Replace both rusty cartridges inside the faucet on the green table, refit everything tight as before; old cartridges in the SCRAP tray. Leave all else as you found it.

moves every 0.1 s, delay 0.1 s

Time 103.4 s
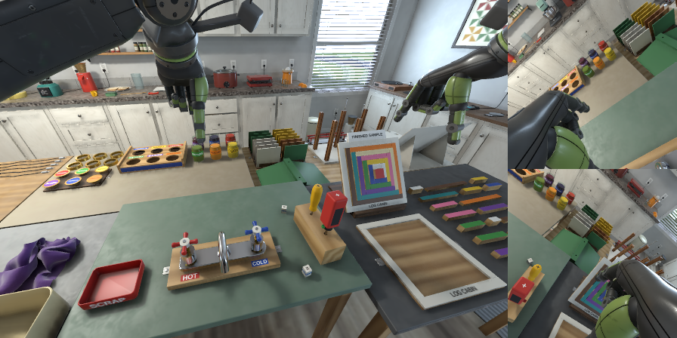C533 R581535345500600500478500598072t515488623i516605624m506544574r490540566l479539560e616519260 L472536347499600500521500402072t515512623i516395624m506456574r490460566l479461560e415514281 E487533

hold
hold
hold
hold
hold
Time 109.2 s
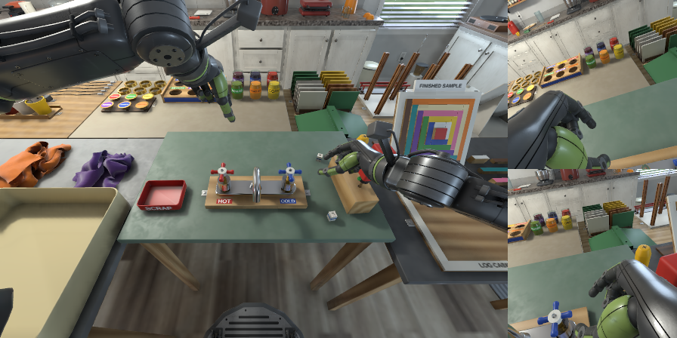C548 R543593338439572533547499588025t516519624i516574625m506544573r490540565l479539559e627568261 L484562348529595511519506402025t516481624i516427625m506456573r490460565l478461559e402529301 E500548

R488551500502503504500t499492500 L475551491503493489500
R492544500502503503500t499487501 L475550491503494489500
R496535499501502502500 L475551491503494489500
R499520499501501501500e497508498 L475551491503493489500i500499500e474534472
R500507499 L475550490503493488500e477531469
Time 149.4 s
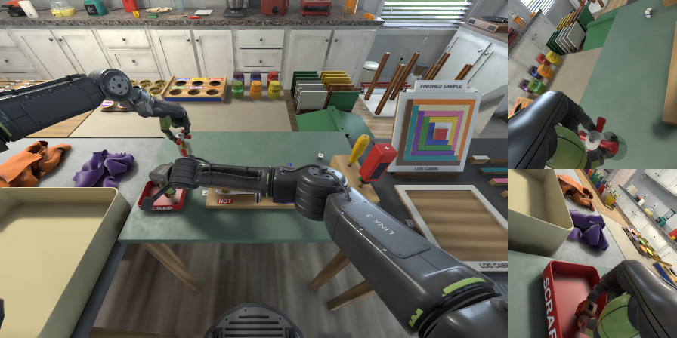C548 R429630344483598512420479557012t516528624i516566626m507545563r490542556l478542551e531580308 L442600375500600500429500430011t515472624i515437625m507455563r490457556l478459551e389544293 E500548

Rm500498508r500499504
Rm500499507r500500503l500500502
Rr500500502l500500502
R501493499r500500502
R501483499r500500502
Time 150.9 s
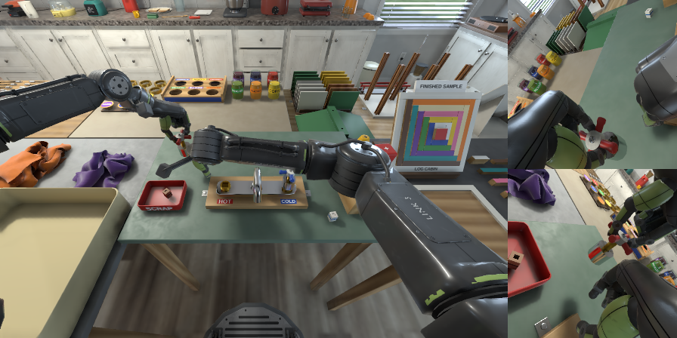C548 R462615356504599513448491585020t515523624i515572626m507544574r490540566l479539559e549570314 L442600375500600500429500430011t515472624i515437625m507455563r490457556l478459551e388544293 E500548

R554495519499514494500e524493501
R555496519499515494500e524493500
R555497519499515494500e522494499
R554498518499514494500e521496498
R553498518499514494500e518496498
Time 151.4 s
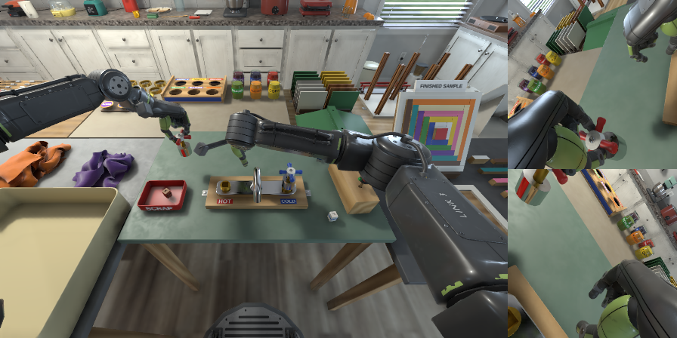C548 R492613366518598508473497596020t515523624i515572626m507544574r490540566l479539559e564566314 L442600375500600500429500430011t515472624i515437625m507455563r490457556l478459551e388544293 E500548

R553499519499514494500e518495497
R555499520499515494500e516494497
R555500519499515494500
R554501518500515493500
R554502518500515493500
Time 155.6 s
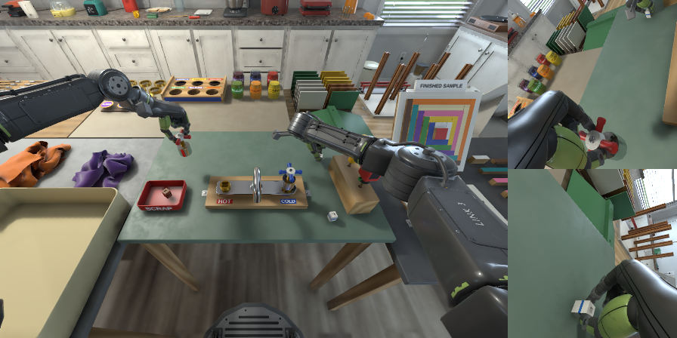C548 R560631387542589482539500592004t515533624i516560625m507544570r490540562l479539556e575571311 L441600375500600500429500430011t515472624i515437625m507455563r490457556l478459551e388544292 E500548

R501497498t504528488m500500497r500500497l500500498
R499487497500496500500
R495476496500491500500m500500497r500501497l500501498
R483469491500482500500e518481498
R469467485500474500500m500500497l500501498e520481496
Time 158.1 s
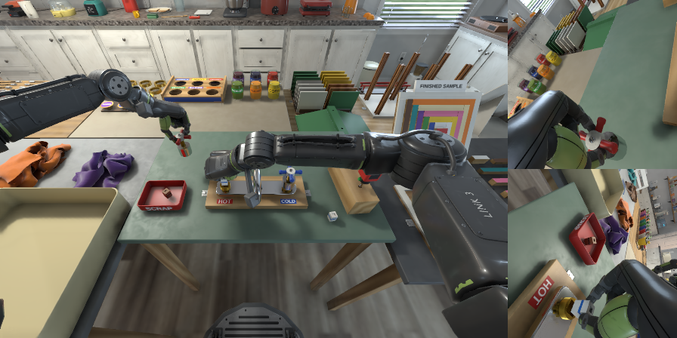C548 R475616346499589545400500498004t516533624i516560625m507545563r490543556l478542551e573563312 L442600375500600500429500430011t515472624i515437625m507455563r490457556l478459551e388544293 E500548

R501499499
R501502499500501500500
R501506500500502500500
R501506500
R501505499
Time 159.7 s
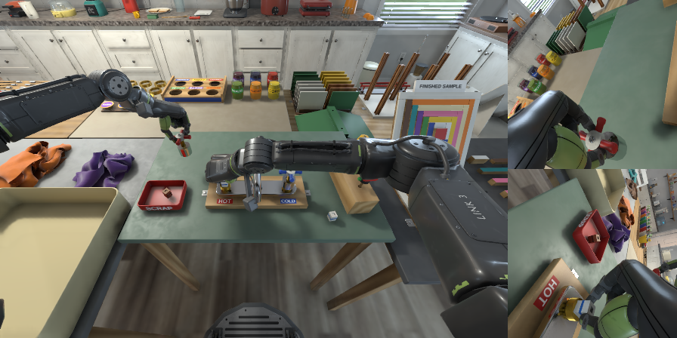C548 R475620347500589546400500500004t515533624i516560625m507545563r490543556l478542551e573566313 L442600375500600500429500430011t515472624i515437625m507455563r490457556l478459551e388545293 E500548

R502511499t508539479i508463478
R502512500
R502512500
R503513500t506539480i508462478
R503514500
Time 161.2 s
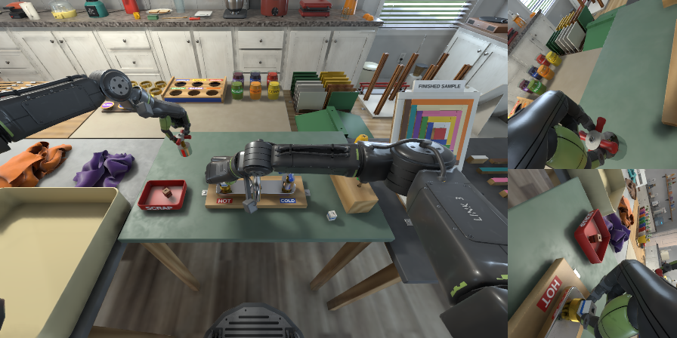C548 R474621348499589546400499500004t513533624i516559625m507545563r490543556l478542551e572568313 L441600376500600500429500430011t515472624i515436625m507455563r490457556l478459551e388545294 E500548

hold
hold
hold
hold
R500499499
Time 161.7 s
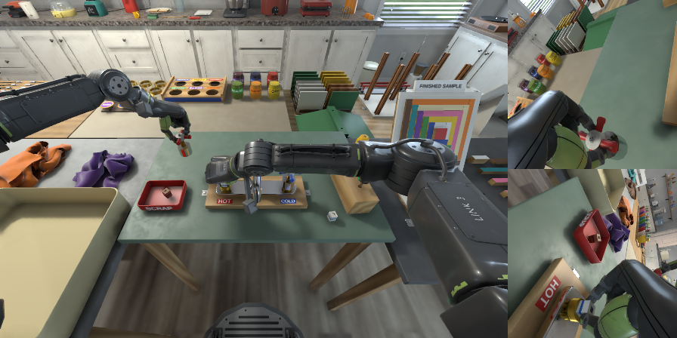C548 R475621347499588547400499500004t515533624i516559625m507545563r490543556l478542551e573567312 L441600375500600500429500430011t516471624i515436625m507455562r490457556l478459551e388545293 E500548

hold
hold
hold
R501499499 Lt501482494
hold
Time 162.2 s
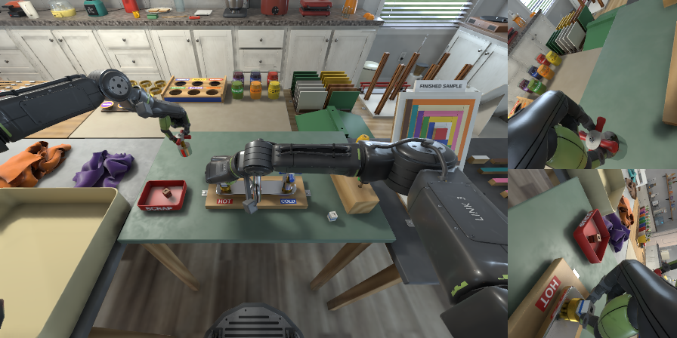C548 R475621347499589546400499500004t515533624i516559625m507545563r490543556l478542551e573567312 L441600375500600500429500430011t516471624i515436625m507455562r490457556l478459551e388544293 E500548

hold
hold
hold
R501504499500500500500t502521492i504479491
R502512499499500499500t500499500i500499500
R503516499t500498500i499502500
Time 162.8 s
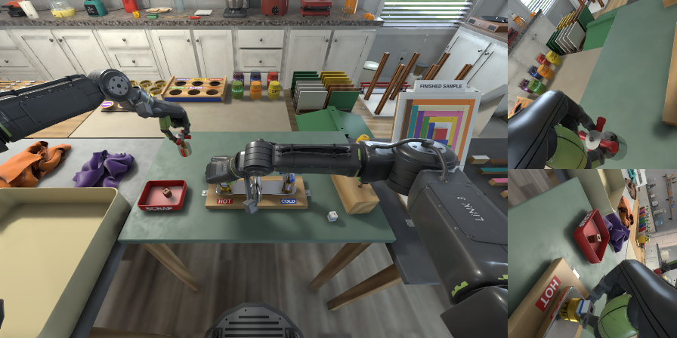C548 R475621347499588547400499500004t515533624i517559625m507545563r490543556l478542551e573567312 L441600375500600500429500430010t516471624i515436625m507455562r490457556l478459551e388544293 E500548

R503517498t499496500i497504500
Rt501492500i498513501m500500502r500499502l500499501
Rt502486500i499520501m500498506r500497503l501497503
Rt502485500i499523501m500499505r500498506l500498505
Rt502487500i499523500m499499507r500499504
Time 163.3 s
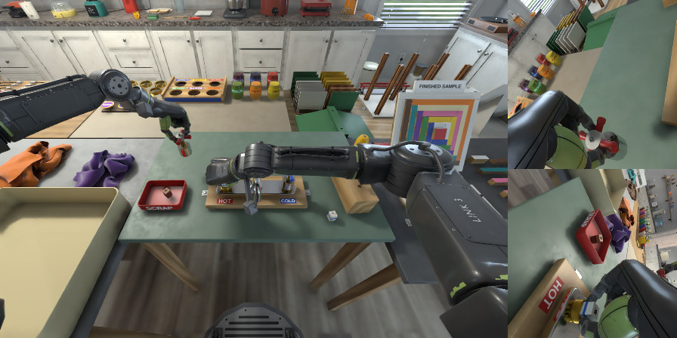C548 R475623347499589546400498500014t514525624i515563624m507545565r490542557l478540552e573569312 L441600376500600500429500430010t516471624i515436625m507455562r490457556l478459551e388545294 E500548

Rt500497500i500506500m499500506r500500503l500500502
Ri500496500r500500502l500501503
Rt501501501i500492501m500500503r500500502
Rt502502501r500500502
Rr500500502l501500501
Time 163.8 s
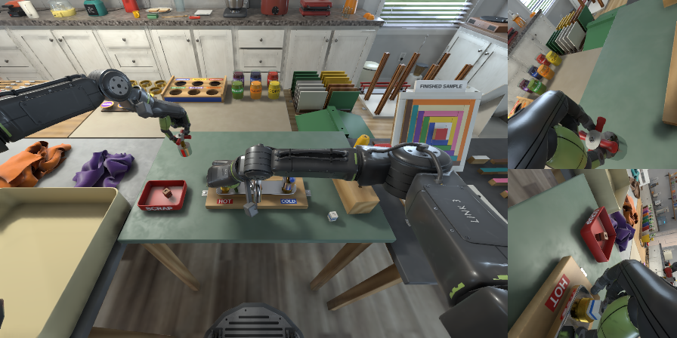C548 R475625347500589546400500500030t514515624i515578625m506544573r490541563l478540557e573569312 L442600375500600500429500430010t516471624i515436625m507455562r490457556l478459551e388544293 E500548

Rt502502500r500500502
Rr500500502
R501500500t503502500l500499501
R501494500
R501484499t503503500
R502470500499502501500t500501500 L507497494
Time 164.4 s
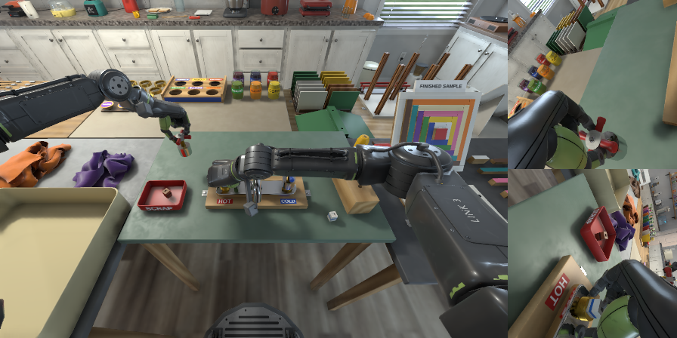C548 R475624347500589545400500500027t516518624i515576626m506544574r490540566l479539559e573569312 L442600375500600500429500430010t516471624i515436625m507455562r490457556l478459551e388544293 E500548

R504460500498504501500t499500500 L517496486
R512453500495508502500 L526495479
R523449500493512503500e519472497 L532494475
R535452501491515503500e526473493 L536495473500501500500
R546461502489518504500t499500500e534480488 L537496472
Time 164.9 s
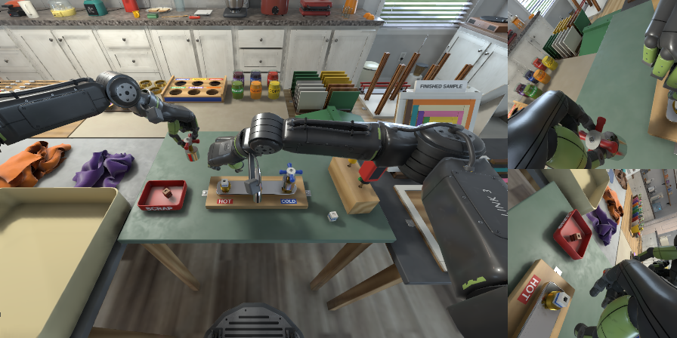C548 R481603347502592539401497512026t516519624i515576626m506544574r490540566l478539559e578557312 L451599367500600500429500430010t516471624i515436625m507455562r490457556l478459551e388542291 E500548

R553474502488520504500e538489483 L535497473
R558484502487521504500e539493479 L535498473
R559495501487522505500 L533501473e510493507
R558504501487522505500 L531504474500501500500
R549511501488520504500 L525507481500501500500
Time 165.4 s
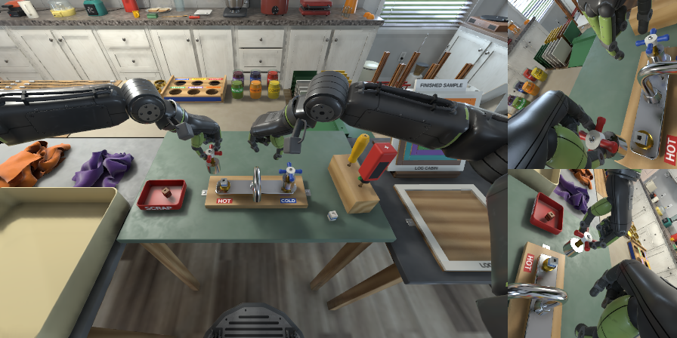C548 R510590348505599515413496549026t515519624i515576626m506544574r490540566l478539559e599550301 L470599352500600500428500430010t516471624i515436625m507455562r490457556l478459551e390536293 E500548

R534518501490517503500 L513514490
R519516500493511502500 L503515497
R506507500 L499516499
R500501499500501499500 L499512499
L499504498
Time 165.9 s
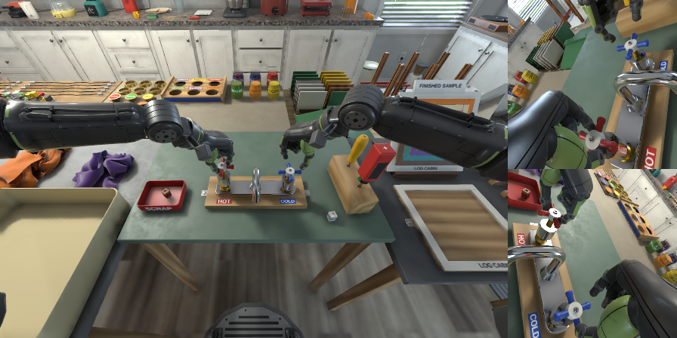C548 R526598348500600498429501570026t515519624i515576626m506544574r490540566l478539559e609555293 L476606347500600500428500431010t516471624i515436625m507455562r490457556l478459551e393539297 E500548

hold
hold
hold
hold
hold
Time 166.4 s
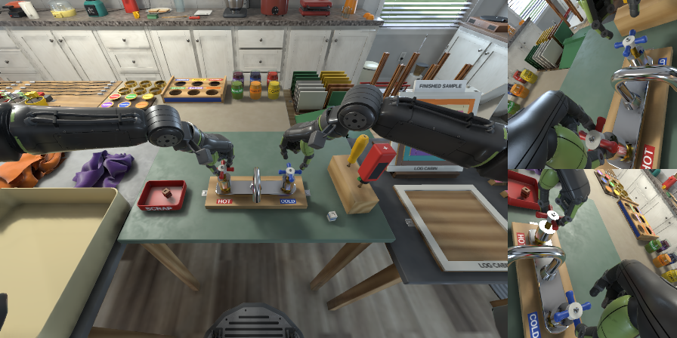C548 R526598348501600499429502570026t515519624i515576626m506544574r490540566l478539559e609554293 L476608347500600500428500431010t516471624i515436625m507455562r490457556l478459551e393540297 E500548

R499498499
hold
hold
Lt500482495
hold
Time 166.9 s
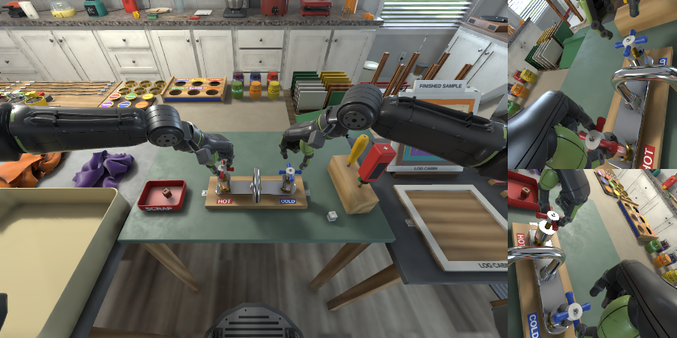C548 R526598348501600499429502570026t515519624i515576626m506544574r490540566l478539559e609554293 L476608347500600500428500431010t516471624i515436625m507455562r490457556l478459551e393540297 E500548

hold
L500500498501500500500
L499502496502501500500
L499503497
R499499499 L500503498
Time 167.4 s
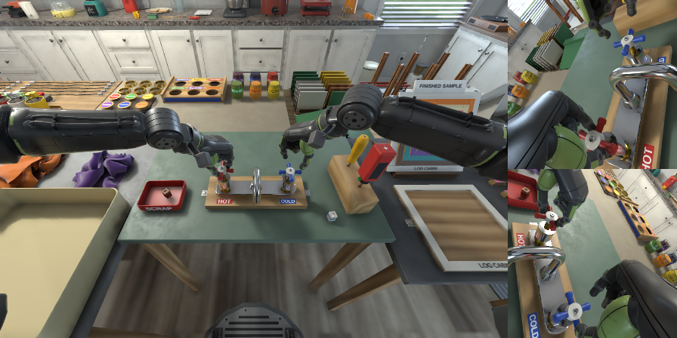C548 R526598348501600499429502570026t515519624i515576626m506544574r490540566l478539559e608554293 L476609347500600502427501432010t514471624i515436625m507455562r490457556l478459551e392540296 E500548

L500503499
L500502499t503482494
L500503499
hold
hold
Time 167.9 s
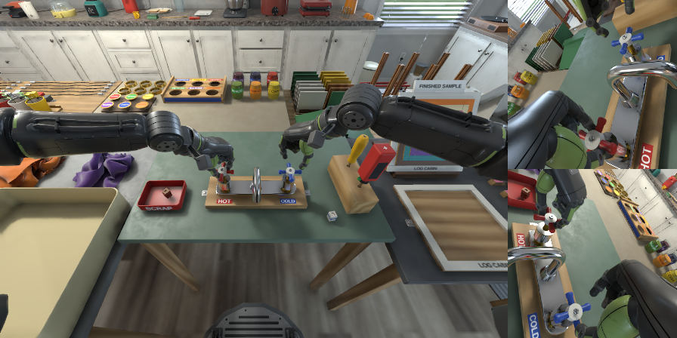C548 R526598348501600499429502570026t515519624i515576626m506544574r490540566l478539559e608554294 L476610347500600502427501432010t514471624i516437625m507455562r490457556l478459551e392541297 E500548

hold
hold
hold
R499507498500500501500i500499500
R499515498501500501500t500507499i501492499
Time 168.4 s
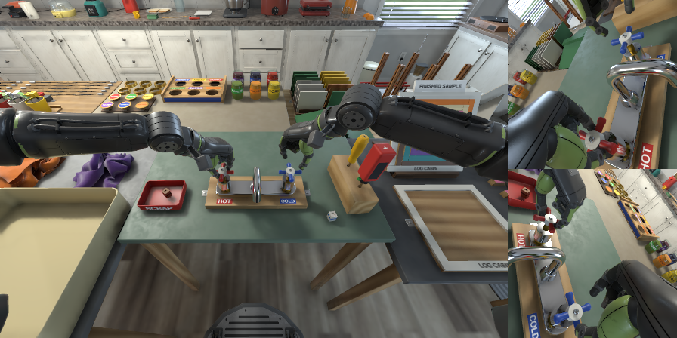C548 R526598348501600499429501570026t515519624i515576626m506544574r490540566l478539559e608554294 L476610347500600502427501432010t515471624i516436625m507455562r490457556l478459551e392541297 E500548

R499517498501499501500t500503500i500496500
R499516498t501510498i501490498m500500499r500500499l501500499 L500500499
R500516499t500499500i500501500m500500501r500500501l501500500
R500515499
R500508499m500500501r500500501l500500501
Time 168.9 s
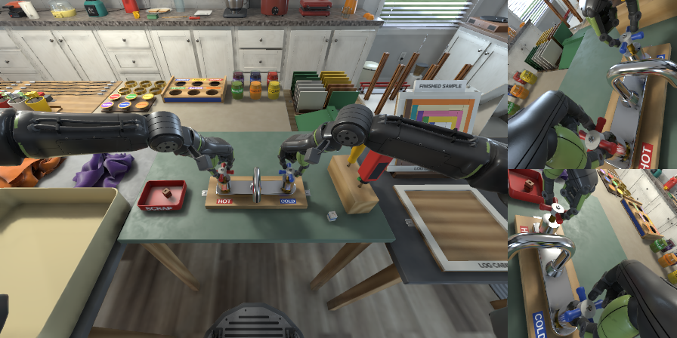C548 R525608348500600500428500570016t515525624i516569625m506543574r490540566l479539559e609559293 L476610347500600502427501432010t515471624i516437625m507455562r490457556l478459551e392541297 E500548

hold
hold
R499498500501501500500t500504500i500496500
hold
Rt500504500
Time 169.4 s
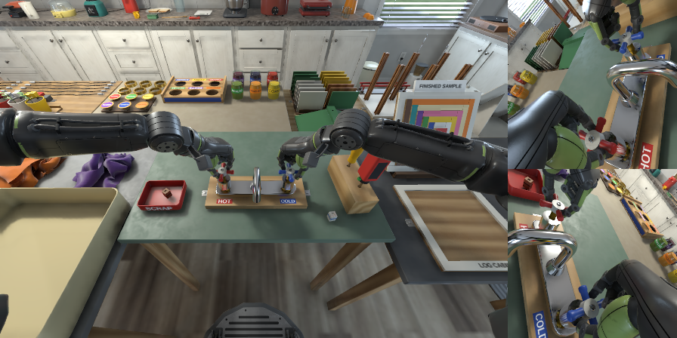C548 R525609348500600500429500570018t515523624i515570625m506543574r490540566l479539560e609560293 L476610347500600502427501432010t515471624i516437625m507455562r490457556l478459551e392541297 E500548

R500498499t500504500i500496500
Lt503482495
Rt500503500i500496500
Rt500499500i500496500
Rt500503499i500497499
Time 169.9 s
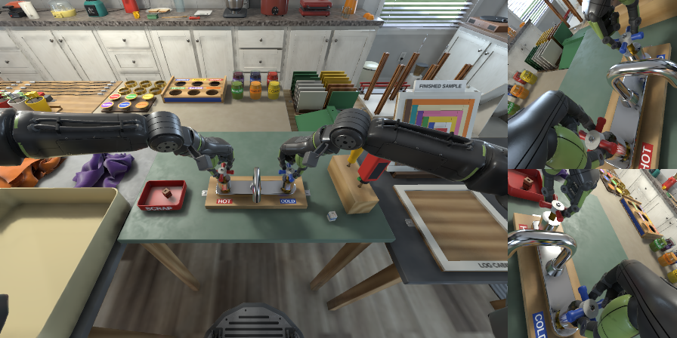C548 R525609348500600500429500570012t515527624i516566625m506543574r490540566l479539560e609560293 L476610347500600502427501432011t515472624i516437625m507455562r490457556l478459551e392541297 E500548

Rt501510497i501491497m500500497r500500497l500500498
Rl501500497
Rm500500497r500500497
Ri501492498m500500497r500500497l501501497
R500496499t500510498i501491498m500500497r500500497
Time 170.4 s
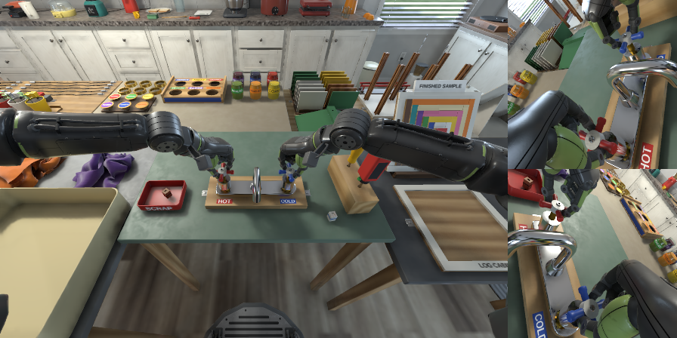C548 R525609348500600500429500570010t515528624i516565625m506544571r490540563l479539557e609560293 L476610347500600502427501432011t515472624i516437625m507455562r490457556l478459551e392541297 E500548

R500494499m500500497r500500497l500500498
R500494499i501490497m500500497r500500497l500500498
R500495499t501511498i501489497m500500497l500500498
Rt501512497i501488497m500500497r500501497l500501498
R500497499i502488497m500500497l500501498
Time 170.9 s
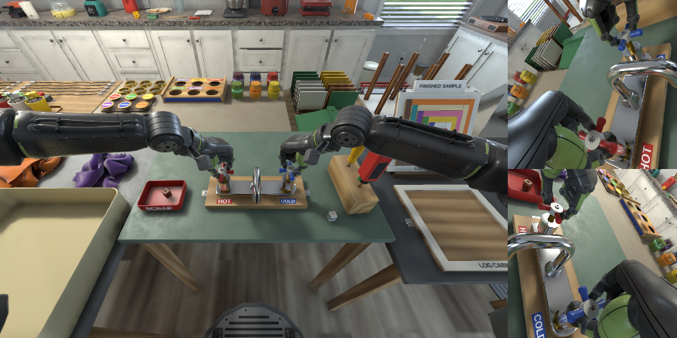C548 R525607348500600500429500570010t515529624i515565625m507544567r491540559l479540553e609559293 L476610347500600502427501432011t515472624i516437625m507455562r490457556l478459551e392541297 E500548

Rt501513497m500500497
Ri502487496m500501498r499501498
Rl500501499
Rt502514496i502486496m500501499r499501499
Rr500502499
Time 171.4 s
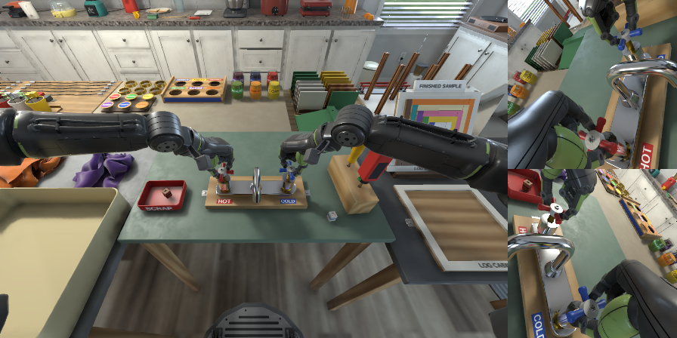C548 R525607348500600500429500570010t515529624i515564625m507544563r490542556l478541551e609559293 L476610347500600502427501432011t515472624i516437625m507455562r490457556l478459551e392541297 E500548

hold
Rt501515495i502485495
hold
Ri502484495
Rt501516495
hold
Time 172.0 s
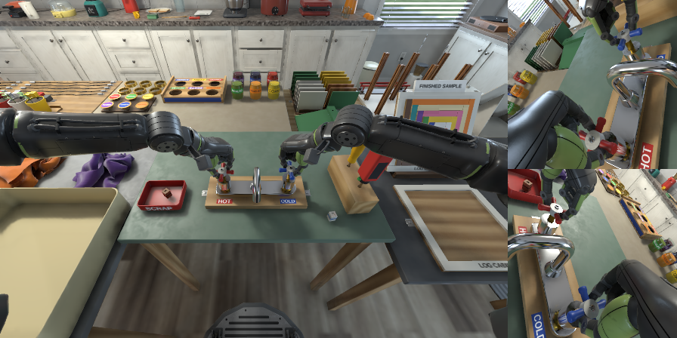C548 R525607348500600500429500570010t515529624i515564625m507545563r490543556l478542551e609559293 L476610347500600502427501432011t515472624i516437625m507455562r490457556l478459551e392541297 E500548

L500499499
Ri503484495
hold
hold
L500498499
hold
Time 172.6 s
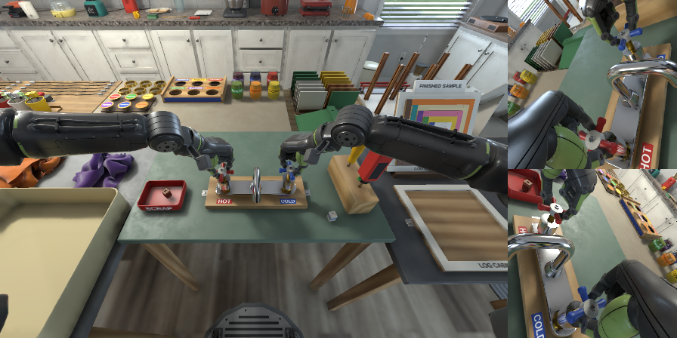C548 R525607348500600500429500570010t515529624i516564625m507545563r490543556l478542551e609559293 L476610347500600502427501432011t515472624i516437625m507455562r490457556l478459551e392541297 E500548

hold
hold
R500490499 L500500499t502486496i501512496
R500482499 L500501499t501495499i501504499
R499478499t503517495i502483494 Lt500501500i500499500
